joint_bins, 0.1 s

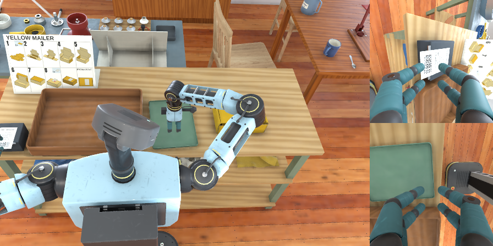R joints 116 46 -120 114 -77 74 61, 430 -174 166, 0 0 -100, -100 0 0, 23, tips 18 -20 131, 19 19 131, -19 20 131, -19 -20 131. L joints 79 118 -100 109 -81 31 -16, 387 564 128, 64 0 -76, 76 1 64, 24, tips 19 20 131, 19 -20 131, -19 -20 131, -19 20 131. Torso joints 698. Base. Camera -391 -86 1275, 60 -10 -79, -8 -99 7

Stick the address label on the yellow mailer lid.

128 128 128 128 128 128 128 53 128 128 128 128 128 128 128 128 128 128 128 128 127 124 123 124 130 122 126 54 128 128 128 128 128 128 128 128 128 128 128 128 128 128 128 128
